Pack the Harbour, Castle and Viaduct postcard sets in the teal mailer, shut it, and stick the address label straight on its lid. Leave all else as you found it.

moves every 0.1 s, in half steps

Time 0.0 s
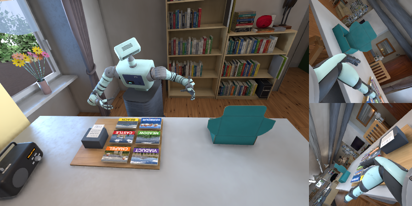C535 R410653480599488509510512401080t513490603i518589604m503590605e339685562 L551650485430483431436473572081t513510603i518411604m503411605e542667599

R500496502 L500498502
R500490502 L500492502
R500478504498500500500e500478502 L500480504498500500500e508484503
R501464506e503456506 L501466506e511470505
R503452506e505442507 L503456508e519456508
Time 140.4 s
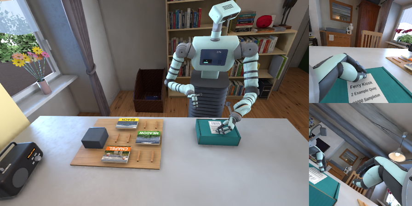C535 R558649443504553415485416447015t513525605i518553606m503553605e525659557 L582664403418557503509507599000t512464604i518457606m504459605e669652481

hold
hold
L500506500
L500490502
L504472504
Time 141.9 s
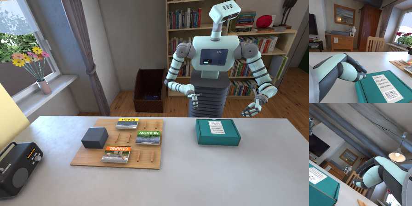C535 R559649444504553415485416447015t513525605i518553606m503553605e525659557 L619642413418558503508507599000t512464604i518457606m504458605e699648487

L525492507
hold
hold
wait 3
R500498504
hold
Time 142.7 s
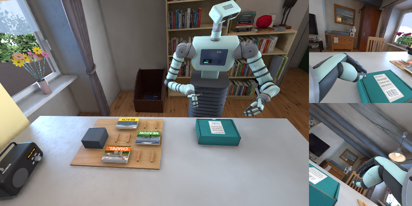C535 R559649444504553415485416447015t513525605i518553606m503553605e525659557 L621642413418558503509507599000t512464604i518457606m504458605e702647488

hold
hold
R493494507t500495500i500505500m500506501 L508494503t500499499i500501500m500499500
R483490510t500493500i500507500m500508501 L517492506t500505500i501495501m500494500
R472486515m500507500 L529488509t500512500i501489500m500489500
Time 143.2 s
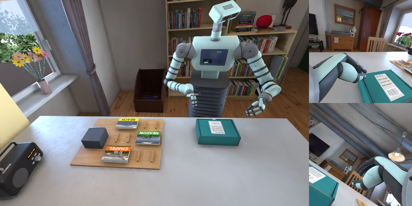C535 R556648445504553415485416447025t513521605i518558606m503559606e524658558 L624641413418557503509507599000t512466604i519455606m504455605e703646489

R466484520 L538486512t500513500i500487500m500488500
R470486518 L533488510i499487500
R479490512t500499500 L521490506i499495499
R489494505 L510494503
hold
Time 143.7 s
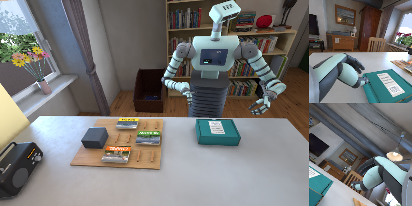C535 R550645448504553415485416447029t513518605i518560606m503561605e519656562 L630639415418558503509507599021t512478604i518444605m504445605e709644492

Lt501499501
hold
hold
hold
hold
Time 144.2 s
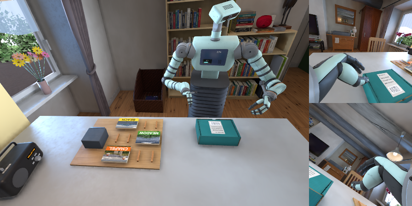C535 R550646448504553415485416447029t513518605i518560606m503561605e519656562 L630639415418558503509507599020t513477605i518444605m504445605e709644492

hold
hold
hold
hold
hold
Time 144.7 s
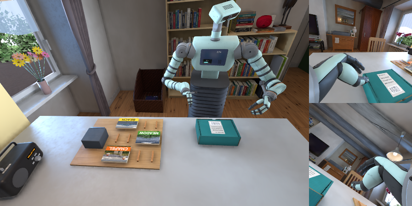C535 R550646448504553415485416447029t513518605i518560606m503561605e519656562 L630639415418557503509507599020t513477605i518444605m504445605e709644492

done
